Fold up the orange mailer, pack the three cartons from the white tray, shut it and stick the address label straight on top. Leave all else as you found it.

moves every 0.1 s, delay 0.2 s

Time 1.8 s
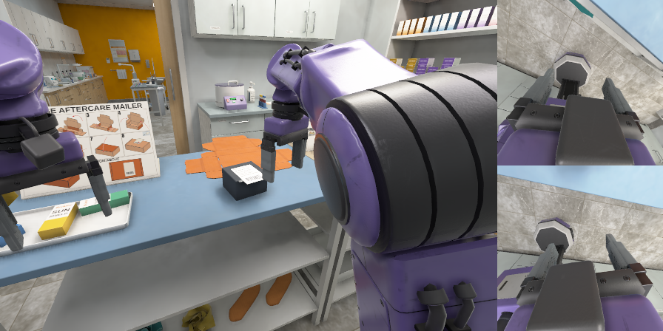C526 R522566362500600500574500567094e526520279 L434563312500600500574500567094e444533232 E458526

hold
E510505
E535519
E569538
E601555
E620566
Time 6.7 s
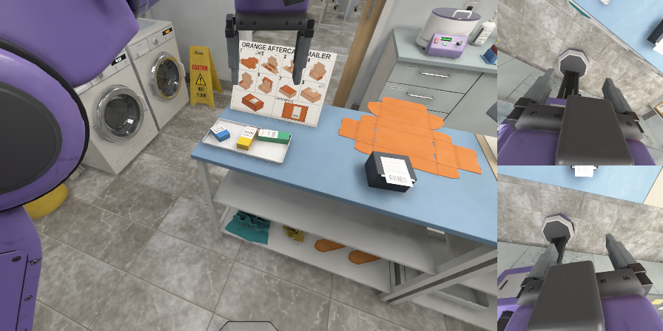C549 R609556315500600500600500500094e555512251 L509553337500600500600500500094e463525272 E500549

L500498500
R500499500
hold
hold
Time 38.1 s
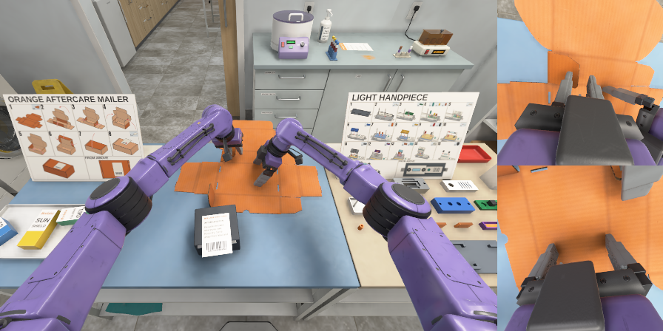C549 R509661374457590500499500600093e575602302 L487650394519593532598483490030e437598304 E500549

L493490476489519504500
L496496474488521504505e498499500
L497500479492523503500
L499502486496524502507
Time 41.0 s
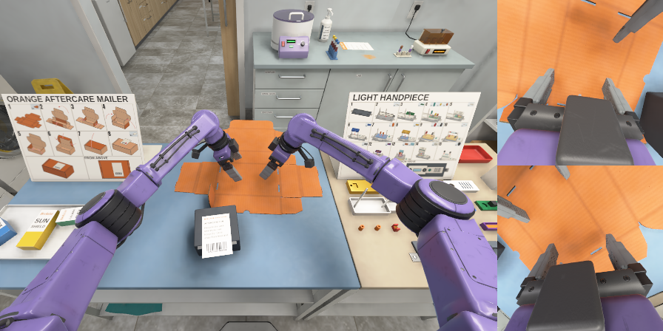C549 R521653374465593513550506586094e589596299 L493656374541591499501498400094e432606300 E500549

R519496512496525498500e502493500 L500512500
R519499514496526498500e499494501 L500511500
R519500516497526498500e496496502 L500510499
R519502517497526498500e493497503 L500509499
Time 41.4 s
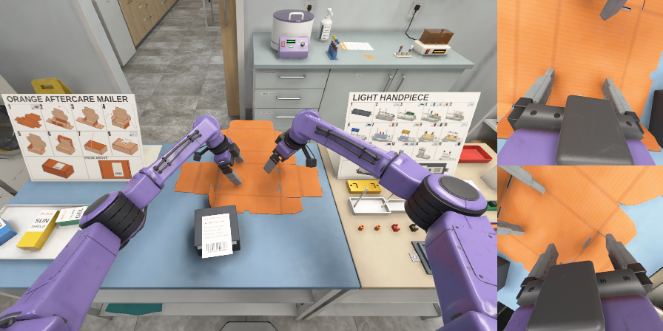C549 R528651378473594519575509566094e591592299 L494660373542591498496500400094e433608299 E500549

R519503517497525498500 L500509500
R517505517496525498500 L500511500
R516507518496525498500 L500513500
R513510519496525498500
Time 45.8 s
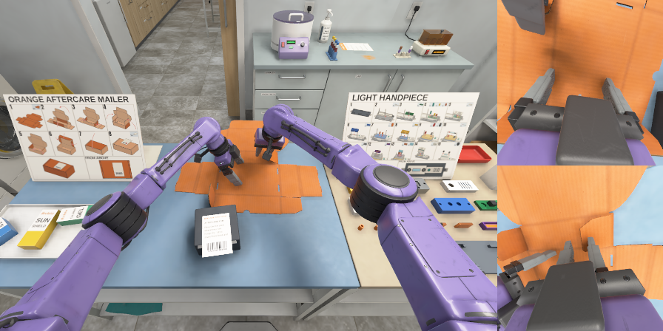C549 R515655393483595528598518501030e565591305 L494662374543590498496500400093e434608300 E500549

R499510502499500500500
R502493502
R506478502502500500500
R516464502501500499500
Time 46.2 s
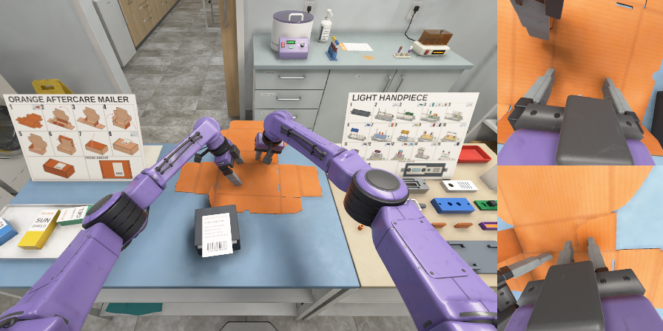C549 R515659393482595526598518501030e562594305 L494662374543590498496500400093e434608300 E500549

R524459498501500498500e537481500
R527471480e554484494
R525486460499501499523e566489488
R525503443494501498500e564493484
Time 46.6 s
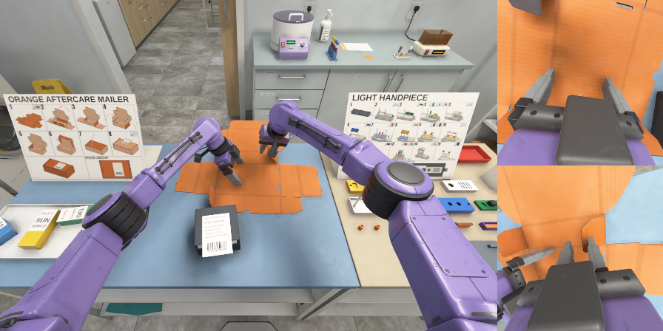C549 R520648392483594528599517501030e570589305 L494661374543590498496500400093e434608300 E500549

R526514435488501496540e552497483
R527520433482501495524e541498483
R528523434480501494524e534499484
R526524434481500494500e528500486
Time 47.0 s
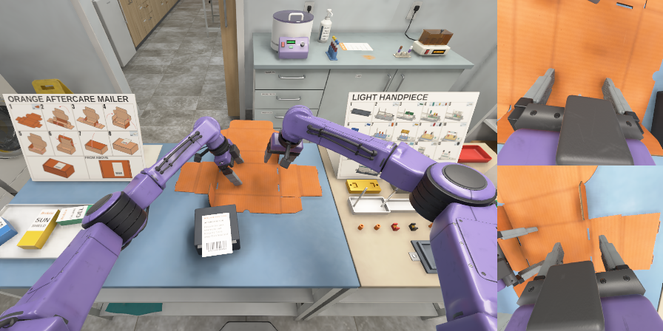C549 R528648374486596523599515499078e590586301 L493661374543590498496500400093e434608300 E500549

R523524435483500495500e527501485
R515523441488500496500e523502486
R507520451e520503487
R502514468
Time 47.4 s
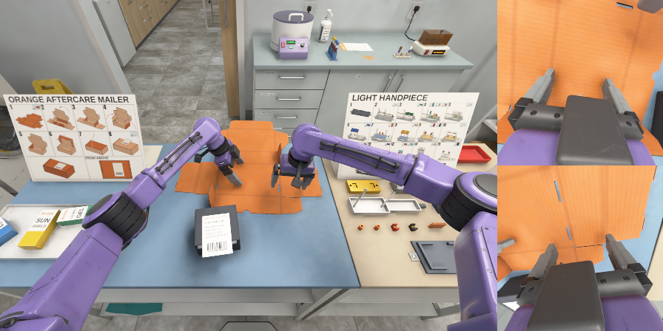C549 R537656351492600503600508496094e603586295 L494662374543590498496500400093e434608300 E500549

hold
hold
hold
hold
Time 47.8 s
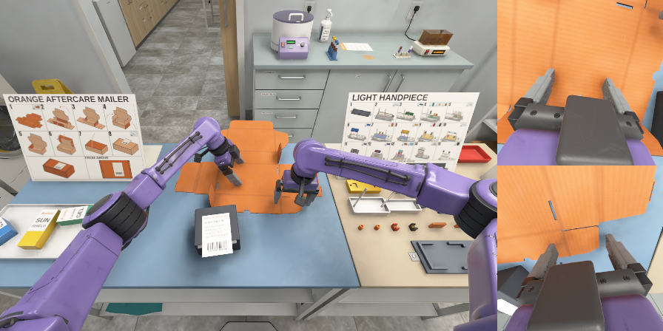C549 R537659342493600501600507496094e606586293 L494661374543590498496500400093e434608300 E500549

hold
hold
R500502503
R500503504
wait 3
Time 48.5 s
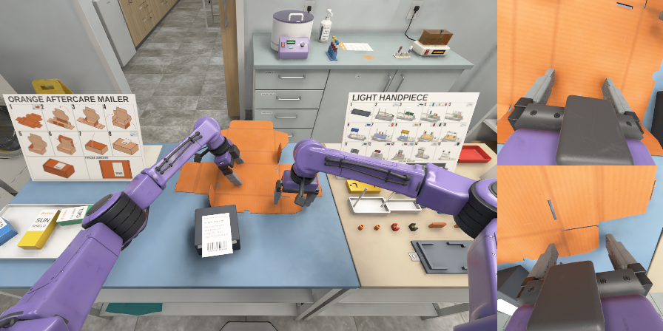C549 R537659342494600501600507496094e606586293 L494661374543590498496500400093e434608300 E500549

R500502502
R500505502
R499508503
R499510503
R498510503
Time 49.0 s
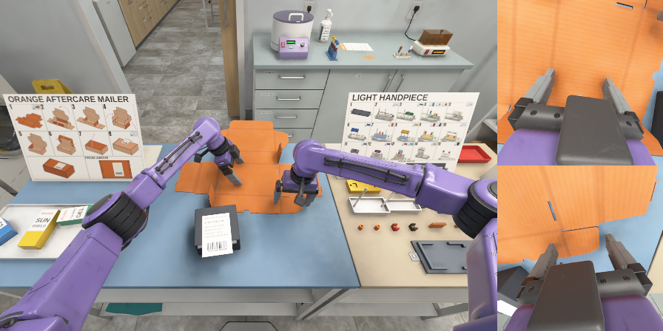C549 R537659342494600501600507496094e606587293 L494661374543590498496500400093e434608300 E500549

R497509502
R496508502
R493506502
R491504502
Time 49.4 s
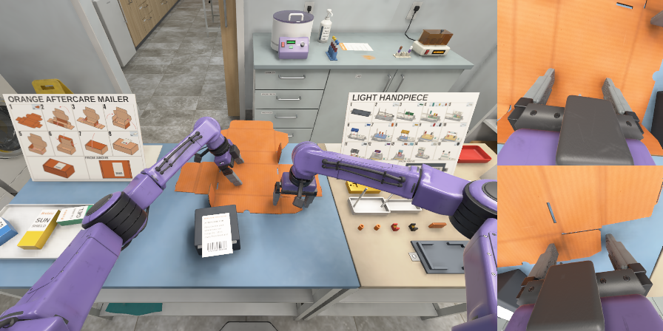C549 R537662343494600501600506496094e605588293 L494661374543590498496500400093e434608300 E500549

R489503502
R490502502
R493498502
R494494502
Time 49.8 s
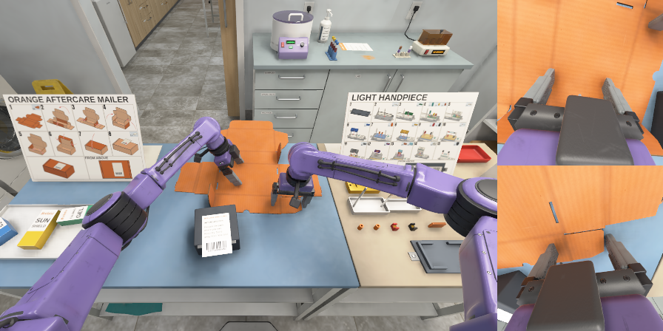C549 R535663343495600500600505496094e603588295 L493662374542591498496500400093e434608301 E500549

R493490502
R492487502e499497501
R490483502e499496501
R488479503
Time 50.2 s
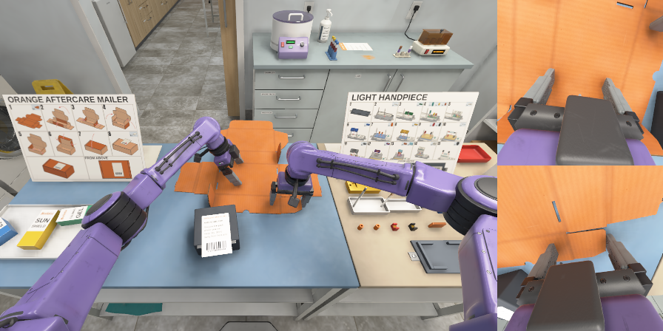C549 R534661343495600500600505496094e602587295 L493661374542591498496500400094e434608300 E500549

R483475503
R478473503
R470474504500499504500
R465479504e484493510
